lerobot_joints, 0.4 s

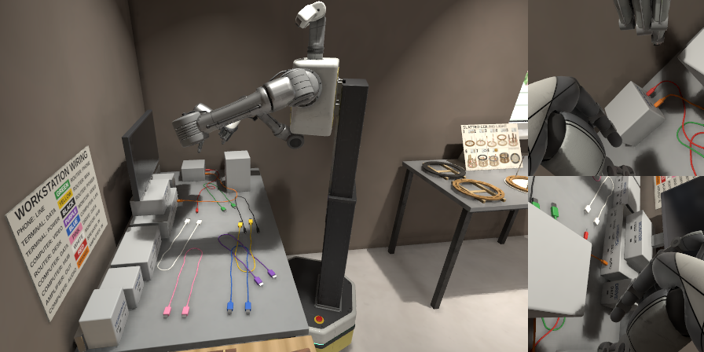R joints 9 20 -14 134 37 -91 -53, 526 -186 257, 46 -13 -88, 14 99 -7, 14, tips 15 30 134, 16 72 135, 7 47 80, -11 43 71. L joints 62 38 -79 112 39 -53 25, 603 -27 259, 22 9 -97, -38 92 0, 13, tips 15 -30 135, 17 -71 135, 7 -47 80, -11 -43 71. Torso joints 879. Base. Camera -53 1289 776, 21 -88 -42, -97 -24 1
{"right_j1.pos": 8.8, "right_j2.pos": 20.2, "right_j3.pos": -14.4, "right_j4.pos": 133.8, "right_j5.pos": 37.4, "right_j6.pos": -91.1, "right_j7.pos": -53.0, "right_grip.pos": 13, "right_thumb_x.pos": 15.1, "right_thumb_y.pos": 29.8, "right_thumb_z.pos": 134.2, "right_index_x.pos": 16.4, "right_index_y.pos": 72.2, "right_index_z.pos": 135.4, "right_middle_x.pos": 7.0, "right_middle_y.pos": 46.9, "right_middle_z.pos": 79.8, "right_ring_x.pos": -10.6, "right_ring_y.pos": 43.2, "right_ring_z.pos": 71.2, "left_j1.pos": 61.8, "left_j2.pos": 37.6, "left_j3.pos": -78.7, "left_j4.pos": 111.6, "left_j5.pos": 38.6, "left_j6.pos": -53.0, "left_j7.pos": 25.4, "left_grip.pos": 12, "left_thumb_x.pos": 15.1, "left_thumb_y.pos": -29.9, "left_thumb_z.pos": 134.6, "left_index_x.pos": 16.6, "left_index_y.pos": -70.7, "left_index_z.pos": 135.2, "left_middle_x.pos": 7.0, "left_middle_y.pos": -47.1, "left_middle_z.pos": 80.0, "left_ring_x.pos": -10.7, "left_ring_y.pos": -43.4, "left_ring_z.pos": 71.2, "t1.pos": 878.9, "forward.pos": 0.0, "left.pos": 0.0, "turn_left.pos": 0.0}

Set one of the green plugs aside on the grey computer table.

{"right_j1.pos": 8.9, "right_j2.pos": 20.3, "right_j3.pos": -14.4, "right_j4.pos": 133.6, "right_j5.pos": 37.5, "right_j6.pos": -91.0, "right_j7.pos": -53.1, "right_grip.pos": 13, "right_thumb_x.pos": 15.0, "right_thumb_y.pos": 29.9, "right_thumb_z.pos": 134.2, "right_index_x.pos": 16.3, "right_index_y.pos": 72.1, "right_index_z.pos": 135.4, "right_middle_x.pos": 6.9, "right_middle_y.pos": 46.7, "right_middle_z.pos": 79.6, "right_ring_x.pos": -10.7, "right_ring_y.pos": 43.4, "right_ring_z.pos": 70.9, "left_j1.pos": 61.8, "left_j2.pos": 37.4, "left_j3.pos": -78.7, "left_j4.pos": 111.3, "left_j5.pos": 38.6, "left_j6.pos": -52.8, "left_j7.pos": 25.3, "left_grip.pos": 12, "left_thumb_x.pos": 14.8, "left_thumb_y.pos": -29.9, "left_thumb_z.pos": 133.9, "left_index_x.pos": 16.5, "left_index_y.pos": -70.1, "left_index_z.pos": 135.3, "left_middle_x.pos": 6.2, "left_middle_y.pos": -47.0, "left_middle_z.pos": 80.0, "left_ring_x.pos": -10.6, "left_ring_y.pos": -43.4, "left_ring_z.pos": 71.2, "t1.pos": 878.9, "forward.pos": -47.3, "left.pos": 6.0, "turn_left.pos": 12.0}
